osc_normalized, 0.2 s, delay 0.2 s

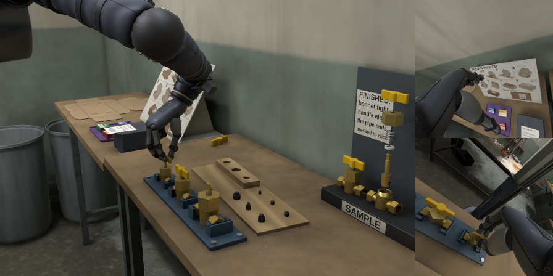R 224 -409 86, 0 -2 -100, -83 56 -1, 5, tips 15 35 124, 24 55 125, 6 57 126, -10 43 56, -22 42 51. L 580 -93 427, 0 0 -100, -100 0 0, 96, tips 15 12 123, 21 -106 124, 4 -106 125, -13 -107 122, -28 -104 102. Base. Camera -624 -1000 448, 83 47 -30, 48 -88 -3

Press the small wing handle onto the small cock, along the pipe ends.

[0.000, 0.000, 0.000, 0.000, 0.000, 0.000, 1.00, 0.000, 0.000, 0.000, 0.000, 0.000, 0.000, 0.000, 0.000, 0.000, 0.000, 0.000, 0.000, 0.000, 0.000, 0.000, 0.000, 0.000, 0.000, 0.000, 0.000, 0.000, -1.00, 0.000, 0.000, 0.000, 0.000, 0.000, 0.000, 0.000, 0.000, 0.000, 0.000, 0.000, 0.000, 0.000, 0.000, 0.000, 0.000, 0.000, 0.000]
